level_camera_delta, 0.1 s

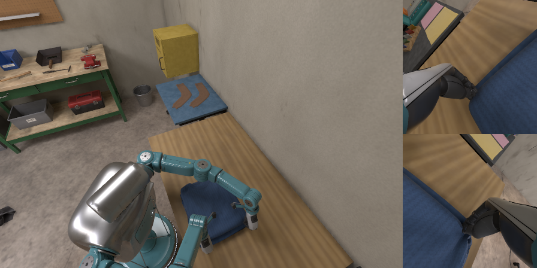R -1 1062 223, -13 94 32, 37 34 -86, 0, tips 15 40 125, 21 48 125, 4 47 125. L 218 1061 318, -14 94 31, -37 -34 86, 0, tips 13 -48 124, 22 -50 126, 3 -46 125. Base. Camera 1924, -1 75 67, 100 2 0

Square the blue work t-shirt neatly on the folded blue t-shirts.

R500501500t505540477i496474485m502487492 L501499499500500500500t507463478i496528484m503513492 B500500500
